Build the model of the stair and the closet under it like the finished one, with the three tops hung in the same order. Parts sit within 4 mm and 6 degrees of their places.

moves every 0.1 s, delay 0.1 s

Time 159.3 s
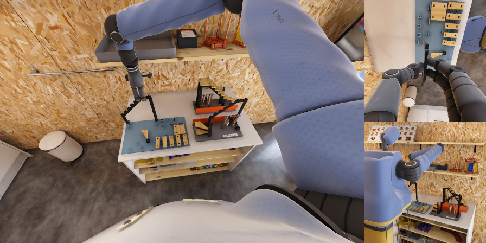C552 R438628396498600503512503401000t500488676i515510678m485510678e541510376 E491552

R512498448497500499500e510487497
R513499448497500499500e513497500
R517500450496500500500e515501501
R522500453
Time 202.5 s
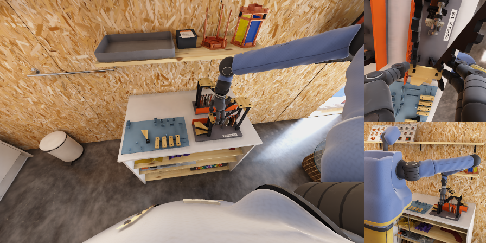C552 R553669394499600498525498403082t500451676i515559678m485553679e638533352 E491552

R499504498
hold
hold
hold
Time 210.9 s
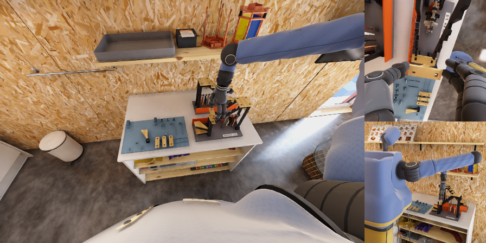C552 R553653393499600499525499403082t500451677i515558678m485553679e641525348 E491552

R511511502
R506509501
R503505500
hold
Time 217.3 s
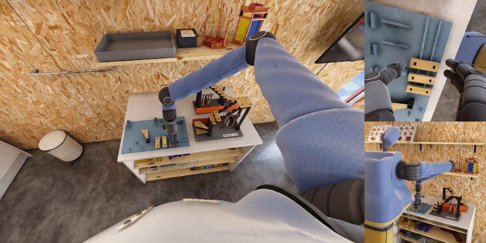C552 R480693367499600499526499403097t500439677i515558678m485559678e573554381 E491552

hold
hold
hold
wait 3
R499505500
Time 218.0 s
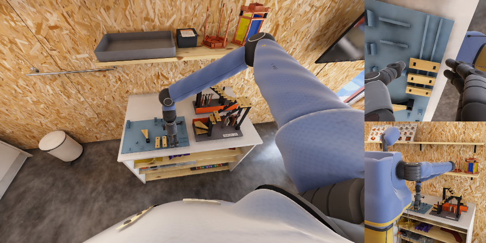C552 R480695367499600499525499403097t500439677i515558678m485559678e573555381 E491552

R499511501501501500500
R499512500
R499508499
R500505499
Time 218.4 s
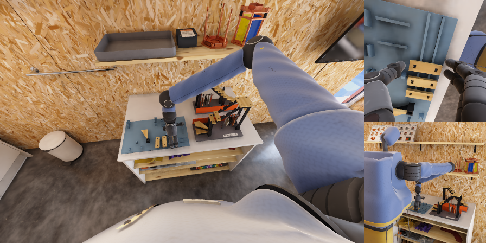C552 R480699368499600500525500403097t500439677i515558678m485559678e572558381 E491552

R500503499
R499501499
hold
hold
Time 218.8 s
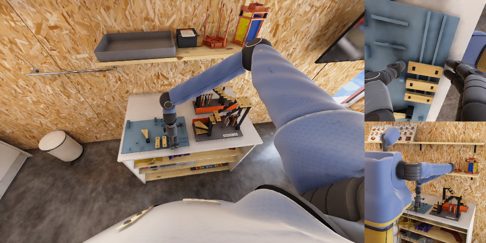C552 R480701368499600500525500403097t500439677i515558678m485559678e572560381 E491552

hold
Rt500509500m500484500
hold
Rt500507500m500485500
Rt500505500m500486500
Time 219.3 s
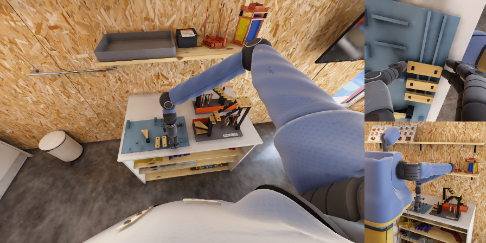C552 R480701368499600500525500403087t500445677i515558678m485550678e572560381 E491552

Rt500507499m500485499
Rt500510499
Rt500512499
Rt500513499
Rt500513499
Rt500513499
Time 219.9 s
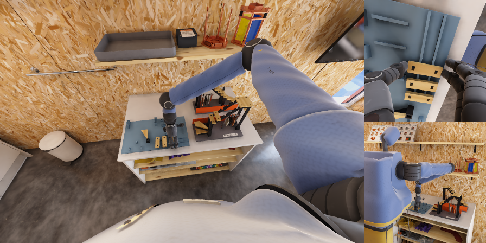C552 R480701368499600500525500403084t500448676i515558678m485550679e572560381 E491552

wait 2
R500489499
R503477500
R510468502
R518464504e523473497
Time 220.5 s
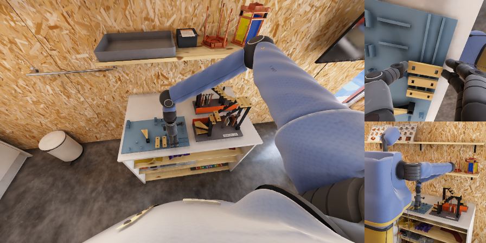C552 R480696368499600500525500403083t500448676i515558678m485550679e574556380 E491552

R526463508e533471494
R532464511e540473491
R537467512e543476488
R539469512499499499500e542476487
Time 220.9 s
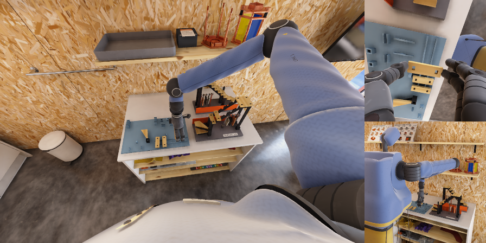C552 R492680372498600500525501403083t500449676i515558678m485550679e587543378 E491552

R540473513e542479485
R540474514e544482482
R541477513e545486480
R542476514e542485479
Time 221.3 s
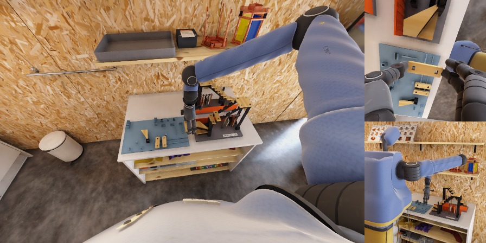C552 R510668378499600500526500403083t500449676i515558678m485550679e607534371 E491552

R543478514499500499500e541486478
R544479514e541488476
R544480514e537492476
R544481514e536492475
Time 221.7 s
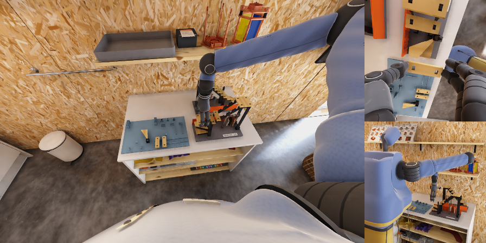C552 R529659384498600499526499403083t500449676i515558678m485550679e625528360 E491552

R544483514e534494475
R544485515e532496475
R543489514e528498477
R539492511e524502480
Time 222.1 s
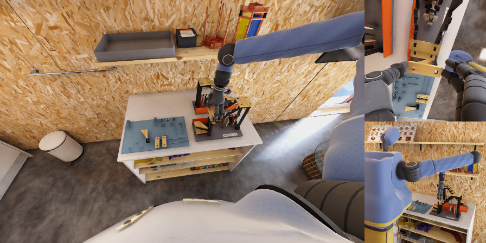C552 R549651391498600499526499403083t500449676i515558678m485550679e640524349 E491552

R530497509500500499500e517504486
R519502505e510505492
R510504502e505504496
R505503501
